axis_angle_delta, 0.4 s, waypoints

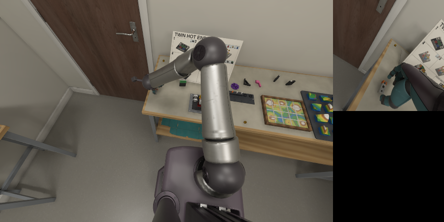R 555 314 39, 0 0 -100, 100 -9 0, 32, tips 15 14 124, 15 79 125, 7 43 74, -10 40 66, -22 39 59. Base. Camera 6 164 791, 46 6 -88, 14 -99 0

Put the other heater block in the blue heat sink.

position: 0.1 0.1 -2.2; rotation: 0.18 0.18 -0.97 1.5; gripper: 3.2; thumb: 0.0 -0.1 0.0; index: 0.0 0.0 0.0; middle: 0.0 0.0 0.0; ring: 0.0 0.0 0.0; little: 0.0 0.0 0.0
base: 0.0 0.0 0.0
